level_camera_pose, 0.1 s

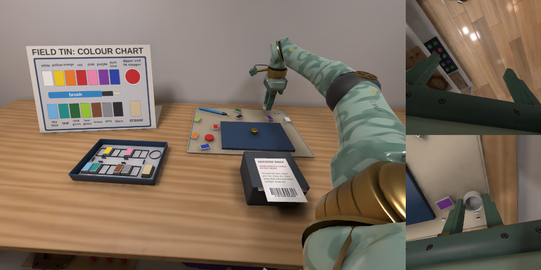R 275 326 632, 0 100 1, 7 -1 100, 31. L -340 263 -187, 2 100 -2, -69 0 -72, 110. Base. Head -46 37. Camera 369, 0 61 79, 100 0 0
R569581408500600501507499600031 L415566203502600498431500428110 B500500500 E500500

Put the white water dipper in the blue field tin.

R561578403500600501507499600000
